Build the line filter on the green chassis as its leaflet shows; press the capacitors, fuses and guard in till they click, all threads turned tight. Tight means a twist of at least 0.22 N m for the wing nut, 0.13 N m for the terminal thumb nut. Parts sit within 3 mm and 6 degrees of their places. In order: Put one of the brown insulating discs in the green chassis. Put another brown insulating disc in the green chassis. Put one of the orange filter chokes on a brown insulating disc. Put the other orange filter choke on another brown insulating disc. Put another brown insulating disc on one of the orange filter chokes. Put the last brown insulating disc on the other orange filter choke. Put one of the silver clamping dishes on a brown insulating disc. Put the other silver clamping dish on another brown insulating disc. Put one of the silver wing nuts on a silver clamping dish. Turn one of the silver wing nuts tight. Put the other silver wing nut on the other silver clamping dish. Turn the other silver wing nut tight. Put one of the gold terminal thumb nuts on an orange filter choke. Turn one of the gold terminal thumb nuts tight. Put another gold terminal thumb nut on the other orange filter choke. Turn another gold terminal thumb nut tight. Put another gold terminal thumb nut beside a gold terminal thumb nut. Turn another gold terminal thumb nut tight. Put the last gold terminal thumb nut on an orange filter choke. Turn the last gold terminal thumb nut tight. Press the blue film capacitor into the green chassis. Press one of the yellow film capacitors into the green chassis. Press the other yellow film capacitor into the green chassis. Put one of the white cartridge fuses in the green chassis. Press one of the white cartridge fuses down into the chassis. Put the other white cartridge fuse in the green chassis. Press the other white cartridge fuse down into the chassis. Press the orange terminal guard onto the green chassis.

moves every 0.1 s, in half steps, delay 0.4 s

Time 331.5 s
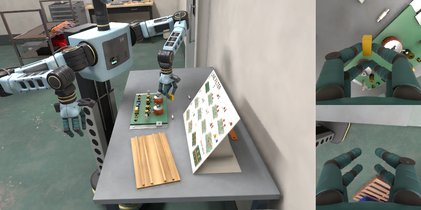C532 R420630420500600500505500400024t519480631i519520631m481520631r481480631e351589449 L503652521501600500415501448010t519511631i519485631m481495628r481506628e534569584

L469496498
hold
hold
hold
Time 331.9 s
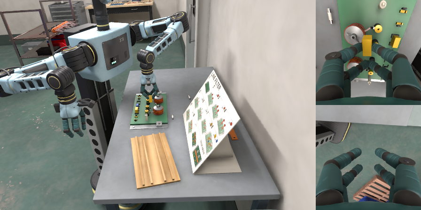C532 R420630420500600500505500400024t519480631i519520631m481520631r481480631e351589449 L482650517501600501400501500010t519511631i519485631m481495628r481506628e531568569

B499501500
B492504501
B480511502
B466519503
